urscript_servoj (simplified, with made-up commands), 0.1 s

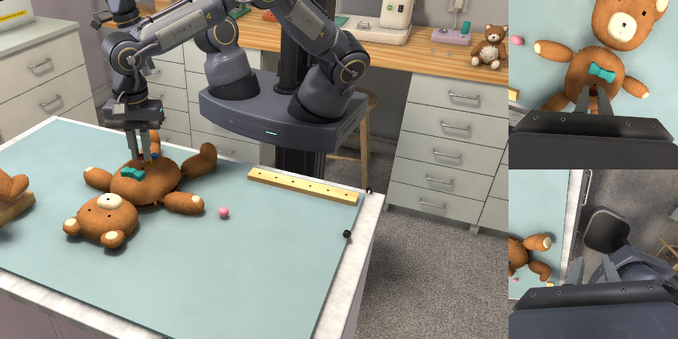R joints 24 -2 16 117 -8 71 57, 302 -255 184, -13 22 -97, -87 -50 0, 33. L joints -38 61 -19 57 -2 72 55, 561 -50 116, 0 1 -100, 46 -89 -1, 14. Torso joints 521. Base. Camera 1127 583 625, -71 -43 -56, -52 85 0
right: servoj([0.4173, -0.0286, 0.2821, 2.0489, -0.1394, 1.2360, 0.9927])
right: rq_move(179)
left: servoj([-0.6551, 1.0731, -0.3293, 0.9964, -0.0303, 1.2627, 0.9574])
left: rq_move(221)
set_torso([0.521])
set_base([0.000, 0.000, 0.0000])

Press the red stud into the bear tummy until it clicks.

left: servoj([-0.6550, 1.0772, -0.3277, 0.9927, -0.0288, 1.2582, 0.9585])
left: rq_move(254)
